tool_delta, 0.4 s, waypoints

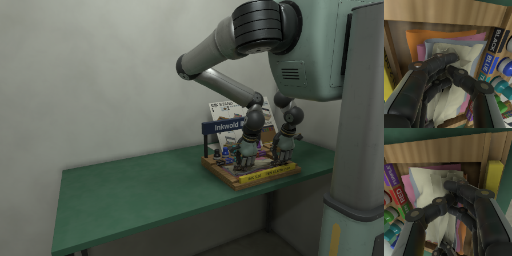R 365 439 1018, -15 94 30, 40 34 -85, 0, tips 0 1 141, 23 3 144, 0 15 148, -23 4 144. L 196 440 971, -15 94 32, -39 -35 85, 0, tips 0 7 145, 23 5 144, 0 -10 149, -23 1 144. Base. Camera 490, -1 26 97, 100 3 0

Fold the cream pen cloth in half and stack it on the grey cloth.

R500501498500500500500t500506497i500501500m500488496r500500500 L500499498501500500500t500485492i500501499m500515494r500502499 B500500500
